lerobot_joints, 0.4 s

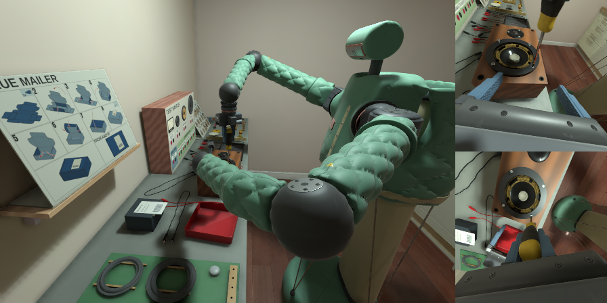R joints 114 27 -108 118 -74 75 -40, 620 24 1101, 0 0 -100, -82 -57 0, 29. L joints 90 57 -106 116 -40 42 -75, 639 103 984, -18 -83 -53, -98 21 0, 110. Torso joints 691. Base. Camera 495 952 1443, 13 -91 -40, -99 -14 1
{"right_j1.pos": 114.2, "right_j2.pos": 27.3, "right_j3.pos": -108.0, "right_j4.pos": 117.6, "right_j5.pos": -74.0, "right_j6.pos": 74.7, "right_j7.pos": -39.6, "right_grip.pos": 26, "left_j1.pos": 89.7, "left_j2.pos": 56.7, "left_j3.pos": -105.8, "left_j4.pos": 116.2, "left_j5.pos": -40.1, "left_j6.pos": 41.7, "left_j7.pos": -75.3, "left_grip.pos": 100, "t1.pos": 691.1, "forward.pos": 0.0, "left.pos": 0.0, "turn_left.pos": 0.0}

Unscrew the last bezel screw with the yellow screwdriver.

{"right_j1.pos": 110.2, "right_j2.pos": 28.3, "right_j3.pos": -104.0, "right_j4.pos": 117.5, "right_j5.pos": -76.3, "right_j6.pos": 77.9, "right_j7.pos": -89.8, "right_grip.pos": 17, "left_j1.pos": 89.6, "left_j2.pos": 56.7, "left_j3.pos": -105.9, "left_j4.pos": 116.2, "left_j5.pos": -40.1, "left_j6.pos": 41.7, "left_j7.pos": -75.4, "left_grip.pos": 100, "t1.pos": 692.3, "forward.pos": 0.0, "left.pos": 0.0, "turn_left.pos": 0.0}
